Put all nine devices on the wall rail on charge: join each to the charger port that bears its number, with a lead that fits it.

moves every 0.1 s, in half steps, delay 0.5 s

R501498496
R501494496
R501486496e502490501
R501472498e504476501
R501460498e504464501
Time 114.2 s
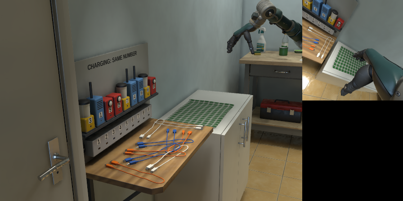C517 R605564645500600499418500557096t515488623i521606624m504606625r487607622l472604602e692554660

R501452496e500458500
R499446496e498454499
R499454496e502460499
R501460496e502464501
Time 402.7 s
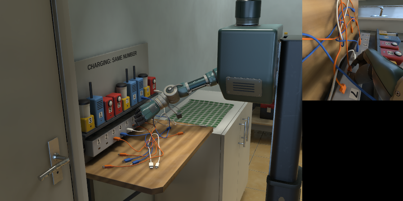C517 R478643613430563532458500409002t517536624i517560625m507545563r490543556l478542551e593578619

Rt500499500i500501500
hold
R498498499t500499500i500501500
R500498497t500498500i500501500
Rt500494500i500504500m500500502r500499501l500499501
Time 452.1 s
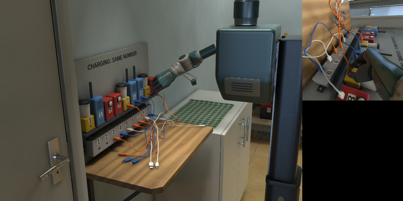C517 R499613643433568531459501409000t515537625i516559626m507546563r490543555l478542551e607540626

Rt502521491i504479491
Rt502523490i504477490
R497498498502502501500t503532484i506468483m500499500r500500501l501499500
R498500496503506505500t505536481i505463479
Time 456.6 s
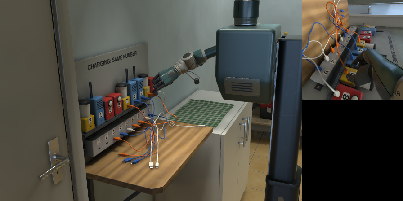C517 R504609640432564535455501411012t515528624i515566626m506544574r490540566l479539560e616542623

R473532405498484499500
R469530407500482500500
R465530409500480500500e443532514
R462532409500480500500e440540511
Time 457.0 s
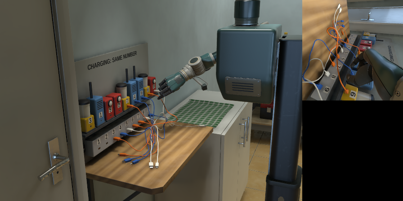C517 R508613622431564534456501410013t515528624i515566626m506544574r490540566l479539560e621542621

R460534412500480500500e430534511
R458534414500478500500e423532508
R454534416500478500500
R454536416500478500500
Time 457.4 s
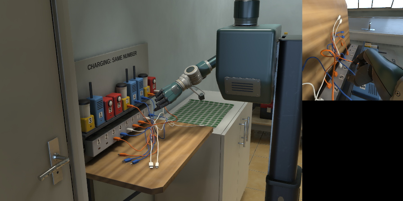C517 R503621602428565526466501406013t515528624i515566626m506544574r490540566l479539560e612545624

R456538417500476500500
R455540419500476500500
R454542423500476500500
R456540430500476500500
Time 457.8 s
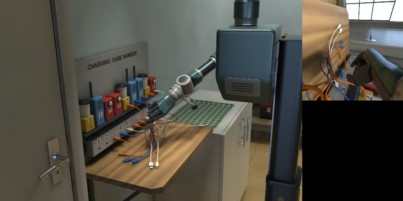C517 R494629583425565515481500402013t515528624i515566626m506544574r490540566l479539560e596553627

R463538440500478500500
R475534457500484500500
R484528475500490500500
R494514488
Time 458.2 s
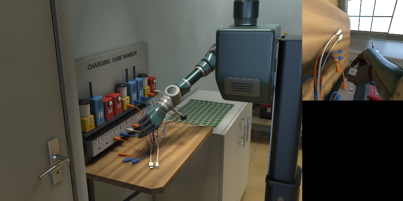C517 R483638565424565501498500400013t515528624i515566626m506544574r490540566l479539560e578562625

hold
hold
hold
R498512499500494500500t500499500i500501500
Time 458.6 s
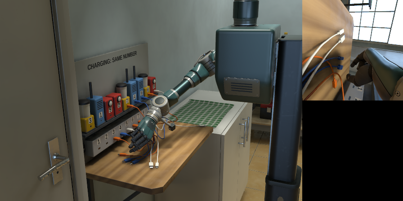C517 R475646552425565489514500401013t515528624i515566626m506544574r490540566l479539560e566573618

R494526501503490500500
R494530498
R495526496500498500500
R499522494
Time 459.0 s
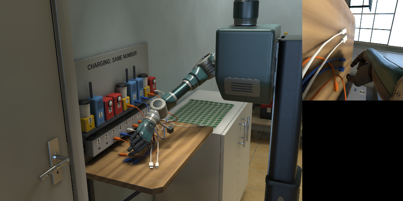C517 R474648551425565488516500401013t515528624i515566626m506544574r490540566l479539560e565575617

R501516498
hold
Ri500501500
hold
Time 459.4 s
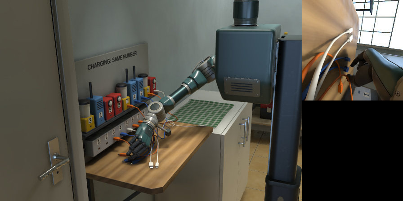C517 R473654551426565485520501402014t515527624i516567626m506544574r490540566l479539560e564579615

Rt500505500i500495500
hold
Rt500505500i501495500
R502504497t500504500i501494500
Rt500506498i501493498
Rt502516495i503483494m500500497r500500498l500501498
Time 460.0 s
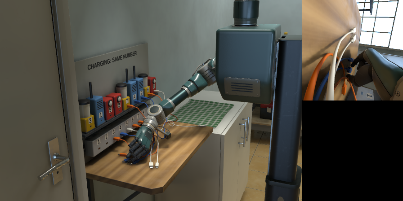C517 R473656551426565484521500402014t515527624i515567625m506544574r490540566l479539560e564582613

Rt503526490i505475489r500500497l501500497
Rt503526490i505474489m500500497l501500497
Rm500500497r500500497l501500498
Rm500500497r500500497l500500498
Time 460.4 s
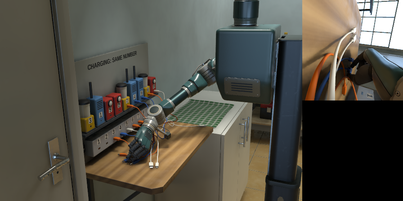C517 R473656551426565484521500402008t515531625i515563626m506544574r490540566l479539560e564582613

Rm500500497l500500498
Rm500500497r500500497l500500498
hold
Rt502522492i504477491
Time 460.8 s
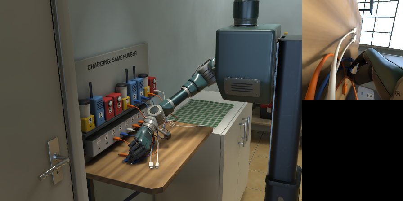C517 R473656551426565484521500402004t515534624i515560625m506544571r490540563l479539557e564582613

Rt501511497i502489496m500500502r500500502l500500502
Rt500498500i500502499m500499504r499501505l500500504
Rt500493500i499506500m500500503l500499503
Rt500493500i500507500m500500502r500500504l500499503
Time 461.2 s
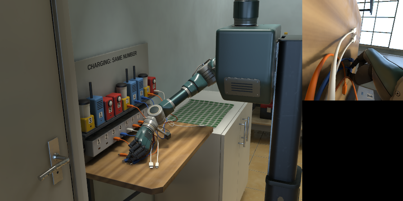C517 R473656551426565484521500402004t515534624i516560625m506544568r491540560l479539554e564582613

Rt500494500i500507500m500500502r500500502l500500502
Rt500498500m500500502r500500502
Ri500505501m500500502
Rm500500502
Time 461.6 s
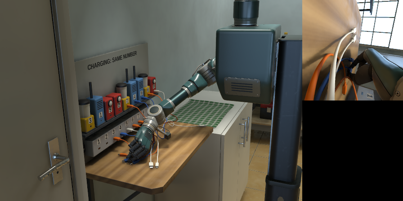C517 R473656551426565484521500402006t515532624i515562625m506544570r490540562l479539557e564582613

R500504497
Rt500504500i500497500
R501504496i500495500
Ri500495500
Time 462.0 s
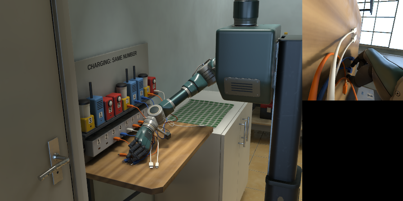C517 R473656551426565484521500402015t515526624i515567625m506544572r490540565l478539559e564582613

Rt501504500i501495500
Ri501494500
Ri501493500
R501504498t500504500i501492499
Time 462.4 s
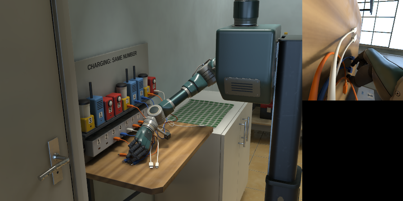C517 R473656551426565484521500402015t515527624i515569625m507544574r490540566l478539559e564582613

Rt501500500i501495499
Rt501510497i502486495m500500499r500500499
Rt502520493i504476491m500500497r500500497l501500497
Rt503526490i505471488
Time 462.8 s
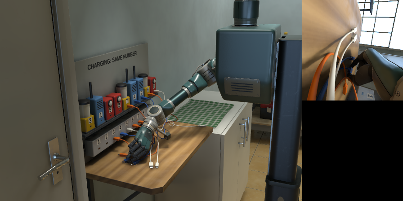C517 R473656551426565484521500402009t515531624i515565626m507544574r490540566l478539559e564582613

Rm500500497r500500497
Rm500500497r500500497l501501498
Rm500500497l501501498
Rm500500497r500500497l500501498
